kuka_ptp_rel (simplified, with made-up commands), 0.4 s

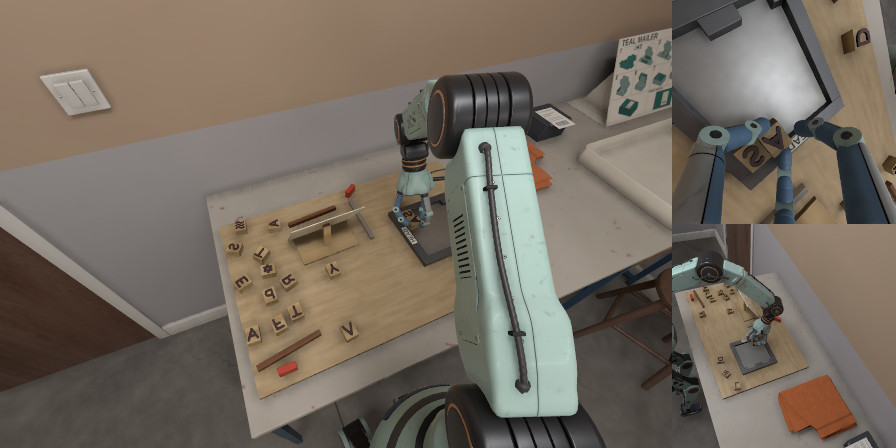R joints 23 50 76 -7 71 -138, 434 -235 55, -44 0 -90, -44 87 22, 35, tips 0 -27 146, 19 11 144, -24 15 146. Torso joints 287. Base. Camera 41 180 711, 56 -25 -79, -40 -92 0

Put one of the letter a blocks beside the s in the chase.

PTP_REL {A1 -0.09, A2 0.47, A3 -0.41, A4 0.03, A5 -0.05, A6 0.09}
GRIP(19.9)
SET_thumb({thumb_x 0.0, thumb_y -3.4, thumb_z 1.3})
SET_middle({middle_x -3.9, middle_y 5.2, middle_z 2.3})
